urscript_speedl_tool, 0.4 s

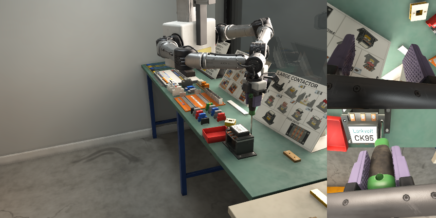R 354 506 1163, 0 100 0, 44 0 -90, 31. L 422 505 1369, -4 100 -4, -72 0 69, 75. Base. Camera 763, -3 40 92, 100 7 0

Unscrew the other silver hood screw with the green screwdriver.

speedl(in_tool([-0.004, -0.005, 0.001, 0.00, -0.01, -2.23]), a=5) # right
rq_move(255) # right
speedl(in_tool([0.000, 0.000, 0.000, 0.00, 0.00, 0.00]), a=5) # left
rq_move(52) # left
set_base([0.000, 0.000, 0.000])
